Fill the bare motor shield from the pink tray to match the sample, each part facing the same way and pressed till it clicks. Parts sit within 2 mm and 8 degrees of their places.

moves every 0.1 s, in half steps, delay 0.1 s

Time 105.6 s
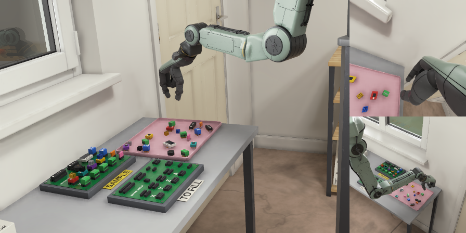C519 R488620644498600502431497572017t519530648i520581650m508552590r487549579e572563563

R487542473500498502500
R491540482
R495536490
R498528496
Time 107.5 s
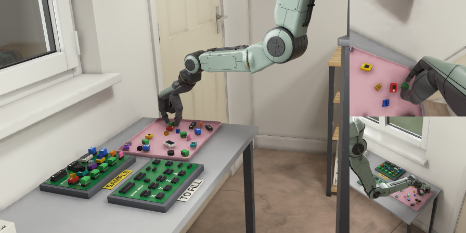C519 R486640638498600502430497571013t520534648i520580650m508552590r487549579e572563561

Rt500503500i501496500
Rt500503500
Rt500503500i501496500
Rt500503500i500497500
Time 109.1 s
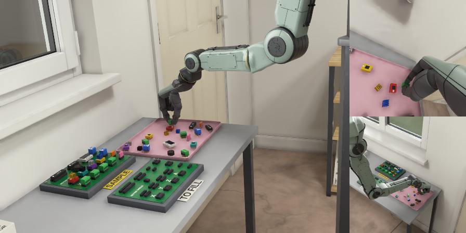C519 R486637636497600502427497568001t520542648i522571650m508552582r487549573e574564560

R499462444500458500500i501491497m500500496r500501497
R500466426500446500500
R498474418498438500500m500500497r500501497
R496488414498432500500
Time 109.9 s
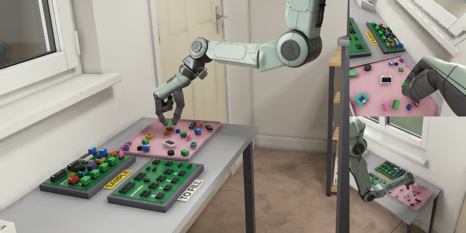C519 R485629600497600501402497482001t520542648i522571649m508553576r486551568e580565553

R497500400496424500500
R497500402496424500500
R497500400496424500500
R495500400498424500500
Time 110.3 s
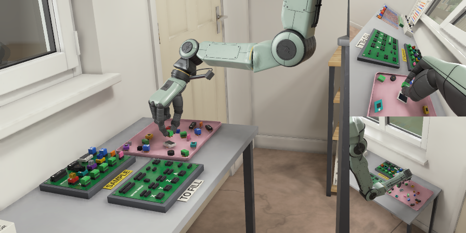C519 R484629578497600499427497432001t520542648i522571649m508553576r487551568e575564555

R497500400498424498500
R497498402498424498500
R497500400496424500500
R495500400496424500500
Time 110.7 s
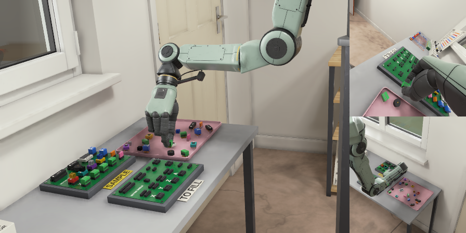C519 R484629556499600498476497403001t520542648i522571649m508553576r487551568e566563555

R495498400498424498500
R497498398498426498500
R497500398498426498500
R497500398498424500500
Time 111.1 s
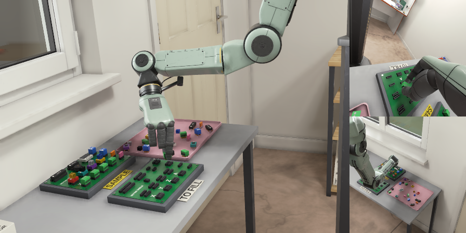C519 R483629534501600497532497405001t520542648i522571649m508553576r487551568e552559551

R497498400498424500500
R497498402498428498500
R496498412498436498500
R498500430500448500500
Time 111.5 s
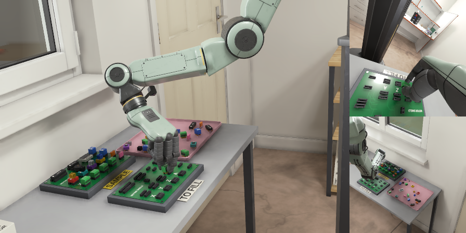C519 R483629513503600498576496435001t520542648i522571649m508553576r487551568e537551540

R498504454500464500500
R501510478498482500500
R500514494
R500514500
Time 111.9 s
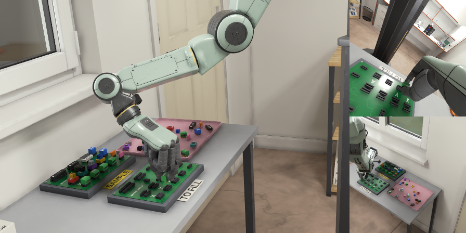C519 R483632507503600498586496450001t520542648i522571649m508553576r487551568e531547534

R498510500
hold
R500502500
hold
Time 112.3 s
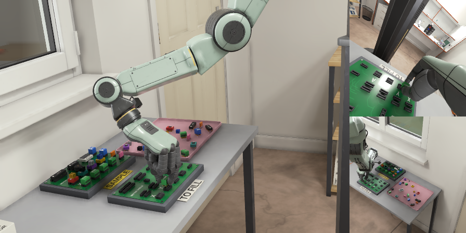C519 R482633507503600498586496449001t520542648i522571649m508553576r487551568e530547534

hold
hold
R502500502
R502502504500502498500
R504502504
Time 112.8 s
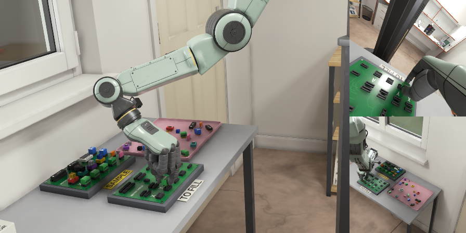C519 R483633507503600498586496449001t520542648i522571649m508553576r487551568e530547535

R502500504
R502504504498502500500
R502508504
R502510502
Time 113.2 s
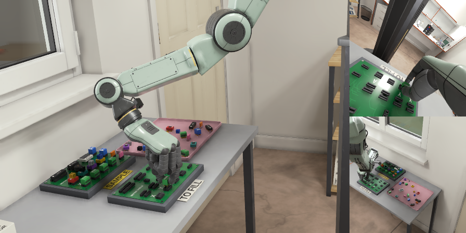C519 R483634508504600497585495448001t520542648i522571649m508553576r487551568e530547535

R500510500
R500510500
R500510500
R502510500
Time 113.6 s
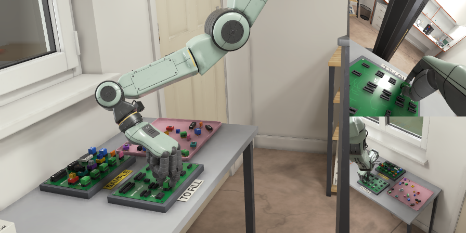C519 R483636508504600497585495448001t520542648i522571649m508553576r487551568e529546535

R502510500
R502510502
hold
hold
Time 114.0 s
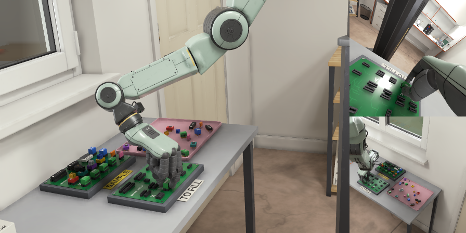C519 R483637508504600497585495448001t519542648i522571649m508553576r487551568e529546535

hold
R502506500t501505499i500495499
R502502500t501500500i500499500
R502500500t500499500i500501500
R502498500500500498500
R502490500t500499500i500501500
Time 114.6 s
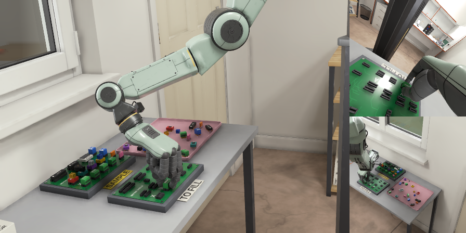C519 R483636508505600497585495448004t519540648i521572650m508553576r487551568e529546535

R502482504500502500500t500501500i500499500
R507474522500514500500t500500499i500501500
R514470545500528500500
R522476573500542500500t500498500i500502500m500500502r500499503
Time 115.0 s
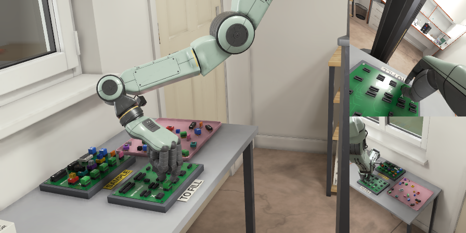C519 R485631513504600497579495439004t519540647i521573650m508553576r487551568e536551539

R529488596500554500500t500497501m500500505r500499506
R535496608500562500500t500497501i499502500m500497507r500497508
R534500612502566500500m500499508r500499507
R534502612502568500500t500498500m500501505r500499505
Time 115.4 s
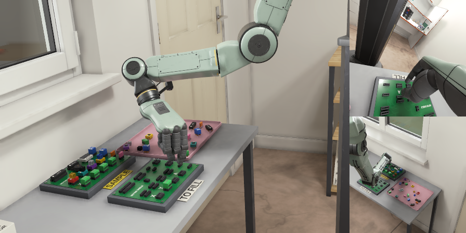C519 R491629535502600496545495411007t519537648i521576650m508551583r487548576e556560551

R534502610500566500500m500502504r500500503
R533502608502564498500m500500503
R533502608502564498500m499500503r500500501
R532502610502564500500
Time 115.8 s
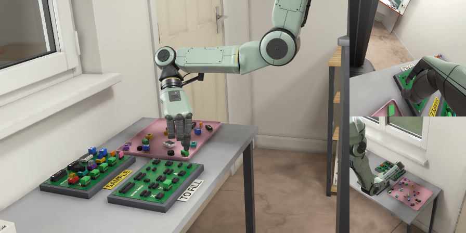C519 R499629559500600494497494400009t519536648i521576650m508552588r487548579e570564555

R534500612502566500500m500500502
R534500612504566498500m500500501
R536502616504568498500
R536502622504572498500
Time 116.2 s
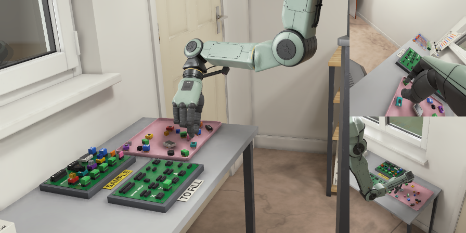C519 R506629583498600495449495414009t519536648i521576650m508552589r487548580e579565555

R536500624504574498500
R538500624502574498500
R536500618502570500500
R532500610504564500500
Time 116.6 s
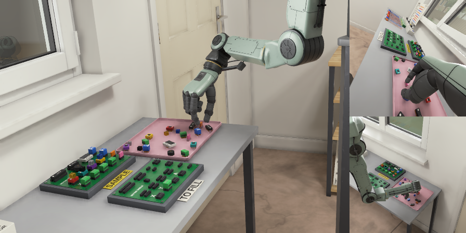C519 R514629610496600496412495454009t519536648i521576650m508552589r487548580e583565556

R526504585504550498500
R517506555504534498500
R509512528502518498500
R503518510502508498500
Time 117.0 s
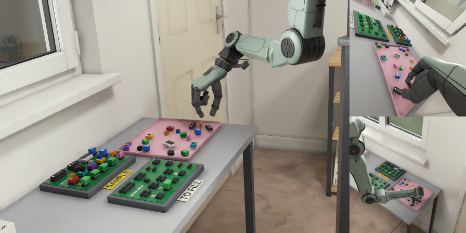C519 R518631623496600498402496479009t519536648i521576650m508552589r487548580e583565558

R500520504
R500516500
R500510500
hold
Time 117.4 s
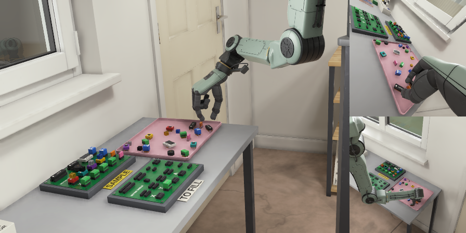C519 R518634624497600499402497481009t519536648i521576650m508552589r487548580e583565558

R500502500
hold
hold
R500512494
R501524490
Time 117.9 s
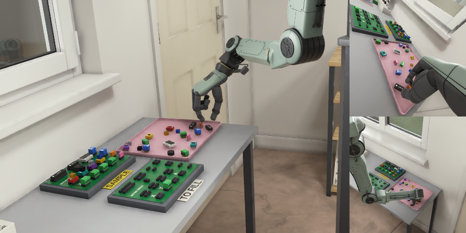C519 R518635623497600499402497481009t519536648i521576650m508552589r487548580e583565557

R500528492
R500526498
R500520500t500504501i500497501
R500512500
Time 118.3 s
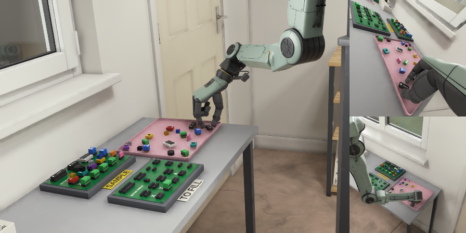C519 R518641622497600499402497481008t519536648i521575650m508552589r487548580e583565558

Rt500504500i500496500
Rt500506500i501494500
Rt500506500i501493500
Rt500502499i500497499
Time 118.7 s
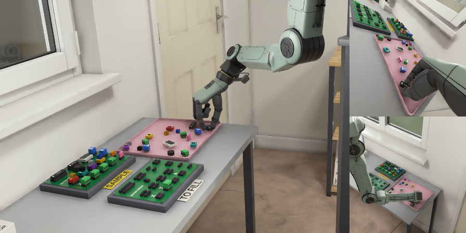C519 R518641622497600499402497481002t519541650i521571651m508552590r487548580e583565558

Rt501506497i501494497m500500498r500500499
R500494500t502512495i502488495m500500496r500500496
R500482500t502518494i503483494
R496470492m500500496r500500496
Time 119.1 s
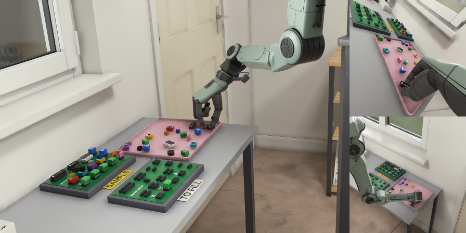C519 R518640622497600499402497480001t519542648i521570650m508553586r487548576e583565557

R487464477500504500500m500500496r500500497
R469466448500512500500m500500496r500500497
R452472419500518500500m500500496r500501497
R447484405500520500500
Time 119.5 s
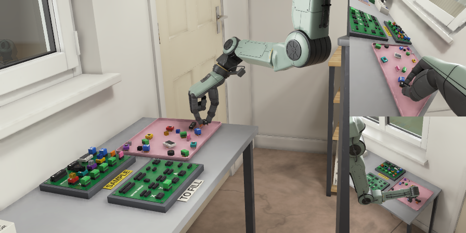C519 R512632612497600500401497488000t519542648i522570650m508553581r487549573e587566548

R447494403500522502500m500500496r500501497
R449500409500520502500
R452502417500518502500t503515495m500500497r500501497
R454500422500518504500m500501498
